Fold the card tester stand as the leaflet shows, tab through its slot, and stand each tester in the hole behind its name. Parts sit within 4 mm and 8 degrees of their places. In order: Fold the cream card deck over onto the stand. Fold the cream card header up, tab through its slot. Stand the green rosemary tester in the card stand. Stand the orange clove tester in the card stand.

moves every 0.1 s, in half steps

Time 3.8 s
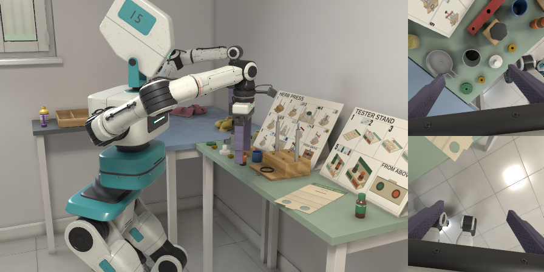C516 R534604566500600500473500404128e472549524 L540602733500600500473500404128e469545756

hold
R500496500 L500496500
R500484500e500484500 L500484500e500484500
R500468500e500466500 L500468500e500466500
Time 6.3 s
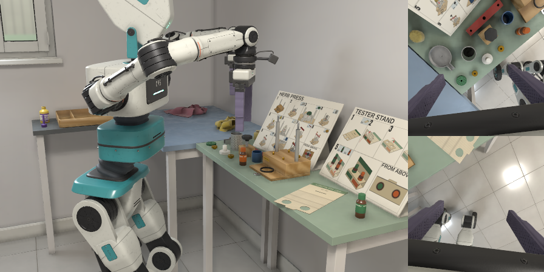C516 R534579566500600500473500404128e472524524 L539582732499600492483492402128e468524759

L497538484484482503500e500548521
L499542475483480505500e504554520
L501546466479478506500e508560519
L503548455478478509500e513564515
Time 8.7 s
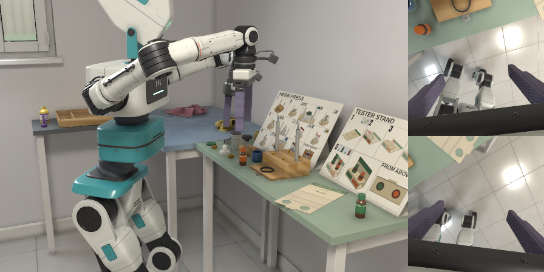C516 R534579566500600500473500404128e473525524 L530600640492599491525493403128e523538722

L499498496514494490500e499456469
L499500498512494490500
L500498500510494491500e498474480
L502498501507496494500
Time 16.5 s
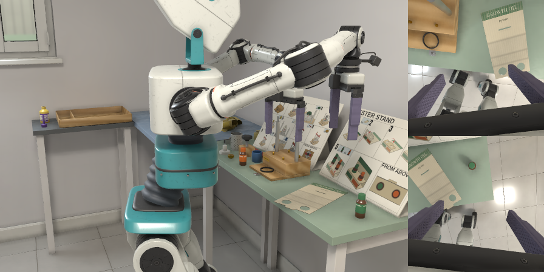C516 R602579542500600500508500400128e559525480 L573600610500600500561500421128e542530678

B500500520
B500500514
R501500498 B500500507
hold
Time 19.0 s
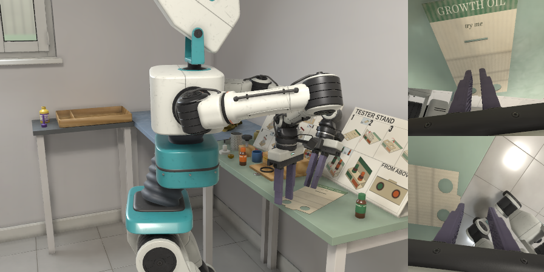C516 R566640559500600500428499431047e571542490 L594640590469591471569500428016e557563655

R494518502
R500506500
hold
hold
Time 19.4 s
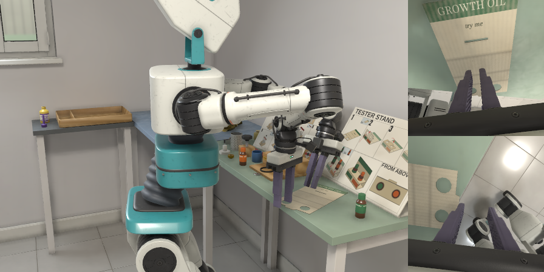C516 R565641559500600500428500431047e571543490 L594640590470591471569500428016e557563655

R500514500e502502506 L500516500
R500530500e504510507 L502532499
R500532500 L500532500
R502524499 L500524500
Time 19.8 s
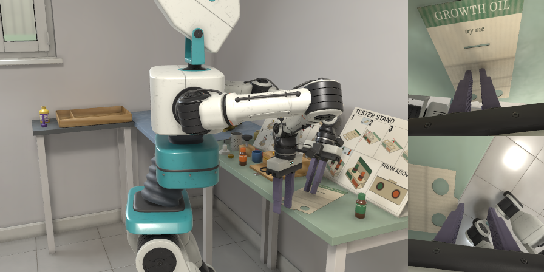C516 R565647559499600500428499431047e572545492 L595646590469591471569500428016e557566654

R500516500 L500518500
R501510502 L502512499
R506504505 L502510499
R511502509 L502512499
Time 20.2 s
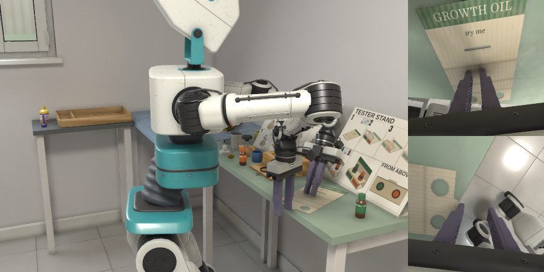C516 R566649559500600500428500431047e572547493 L595647590469591471569500428016e557567654

R511502509
R508500506
R509494508
R509486508501500498500
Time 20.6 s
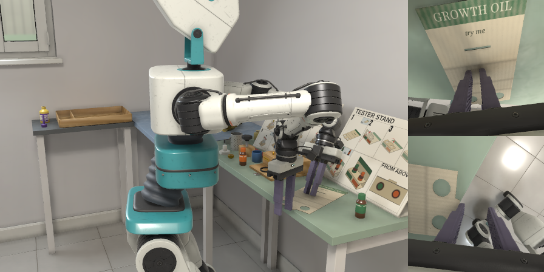C516 R566648560499600499428498431046e573547494 L595647590469591471569500428016e557567654

R511480509505500494500
R511478509507500494500
R512476511510500491500
R514474513514500485500
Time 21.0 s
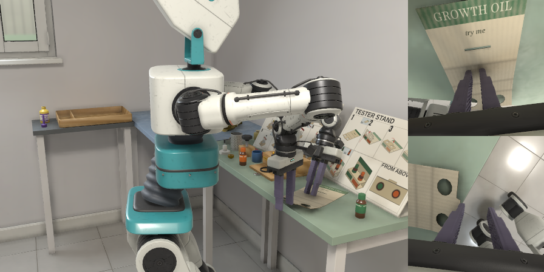C516 R567644561504600503428505431046e572545492 L595647591470591471569500428016e557567654

R519476515518500482500 L498512499
R523478520519500480500
R531480526522500477500
R534484532524500476500
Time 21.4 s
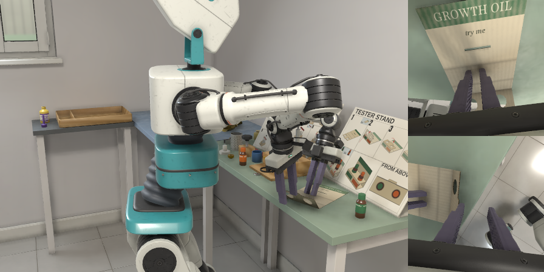C516 R572639565520596518430527434047e570543486 L595647591470591471569500428016e557567654

R528498523524500474500
R519508515526500474500
R518502518528498473500e490542467
R523492520526500474500e492538471
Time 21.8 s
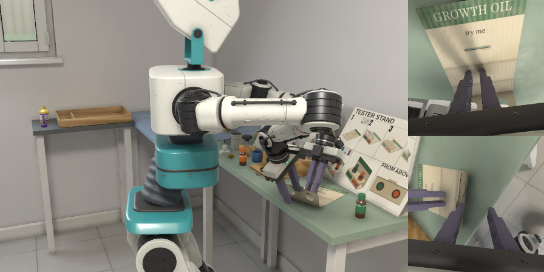C516 R576639569538585536438552441047e568550479 L595647591470591471569500428016e557567654

R526486526521500479500
R528486525514500485500
R520492517
R509498508501500498500
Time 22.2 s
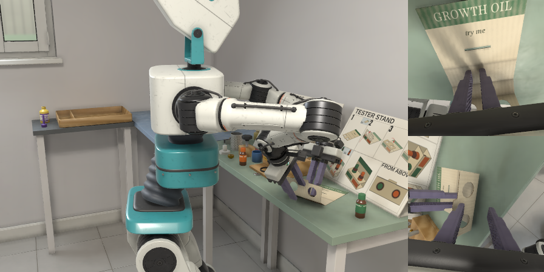C516 R581637573545578543443562446047e568555477 L595647591470591471569500428016e557567654

R502500501
R500500500
R502500501
R512498511
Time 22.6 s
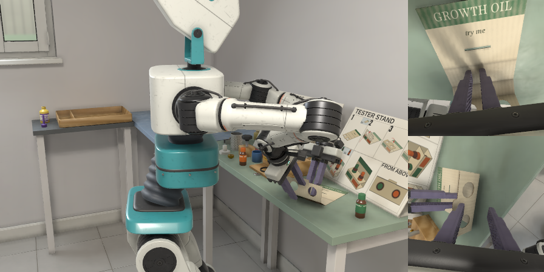C516 R581636574545578543443562446047e568555478 L595647591470591471569500428016e557567654

R523494520 L498510499
R531496526
R534502530 L498508499
R534508530 L498506499
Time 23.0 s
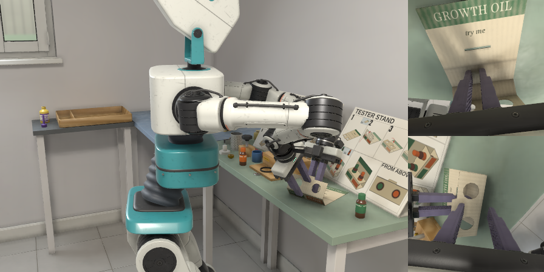C516 R588636580545578543443562446047e570554482 L595647591470591471569500428016e557567654

R531512526e510502528
R522512518e508500521 L498504499e500494500
R516508512 L498502499
R511508509 L506496505
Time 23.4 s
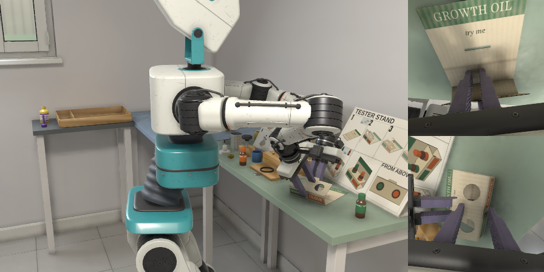C516 R592638584545578543443562446047e572554487 L595647591470591471569500428016e557566654

R509510508 L516488512
R506510507 L534486530507500494500
R506508505 L549490546513500486500
R503508503 L561496557519500480500
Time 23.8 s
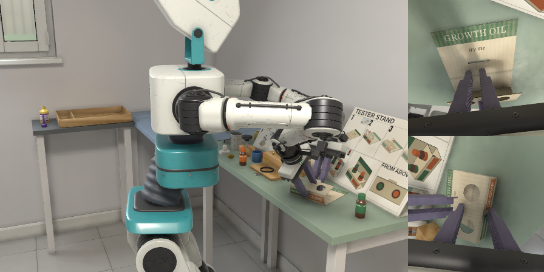C516 R594640585545578543443562446047e572555489 L603645598476594477569500428016e558564653

R502510501 L567500564524500476500
R501512502 L569504563526500474500
R500510500 L566508562524500474500e501478496
R500510500 L555508553520500477500
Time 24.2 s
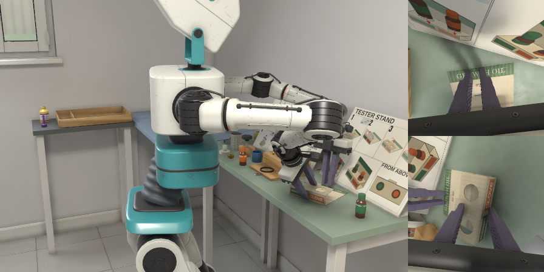C516 R594642586545578543443562446047e572557489 L618646612494600495569500428016e559560652

R500512500 L543510541516500483500
L526514524508500491500
L509516508503500497500
L496510495
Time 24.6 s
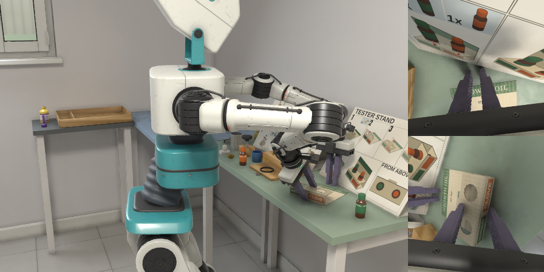C516 R594643586545578543443562446047e572558489 L622648616500600500569500428016e559560651

L488504489
L489500491
L492500494
hold
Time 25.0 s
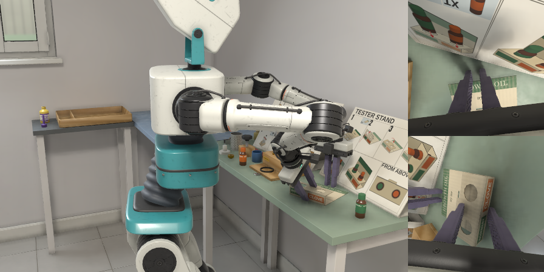C516 R594643586545578543443562446047e572558489 L620649614500600500569500428016e559559651

hold
hold
L497500497
L494500493
L494500493
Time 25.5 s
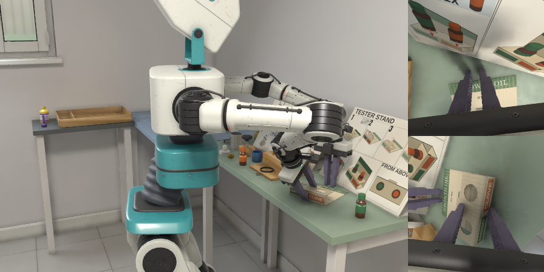C516 R594643586545578543443562446047e572558489 L620648614500600500569500428016e559559652

R500502500500500500497
R502502501500500500509 L496498495
L496494495
L496488495
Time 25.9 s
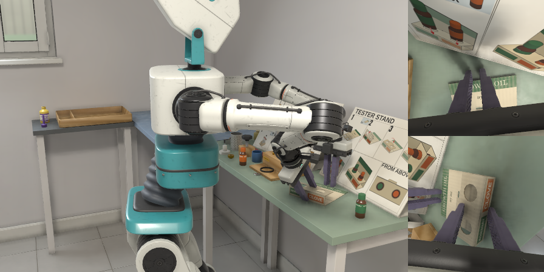C516 R594643585545579543443562446047e572558489 L620648614501600501569500428016e558559652

L496482495
L494474493
L493468492
L491462490
